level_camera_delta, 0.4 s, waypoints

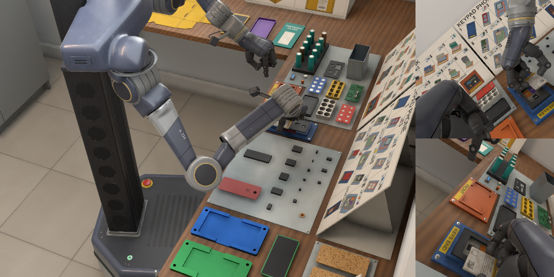R 160 1199 1309, -13 99 7, 44 -1 90, 17, tips 17 24 107, 17 69 108, 6 45 64, -10 42 57, -22 41 52. L 116 1115 1463, 27 95 -17, -81 32 50, 0, tips 21 -44 81, 17 -48 125, 6 -44 74, -10 -40 66, -22 -38 59. Base. Camera 1992, -4 69 72, 100 6 0

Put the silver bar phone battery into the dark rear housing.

R504505526500500499485t501504499i501495499m500500500r500500500l501499500 L500500500t500500500i499500500m500500500r500500501l500500500
